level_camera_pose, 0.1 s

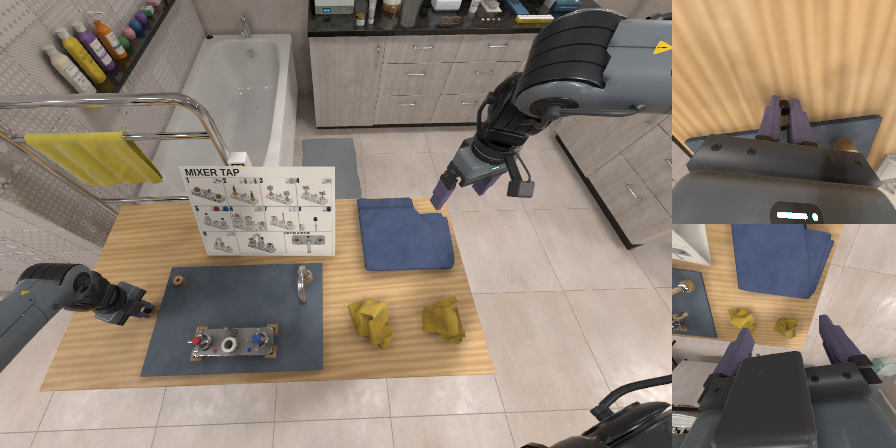R 256 431 310, 0 100 0, 94 0 35, 94. L -555 770 140, 0 100 0, 31 0 95, 15. Base. Camera 1635, 0 87 49, 100 0 0
R564608328500600500594500535094 L361693285500600500531500595015 B500500500

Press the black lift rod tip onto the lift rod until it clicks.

L362688285500600500531500595000
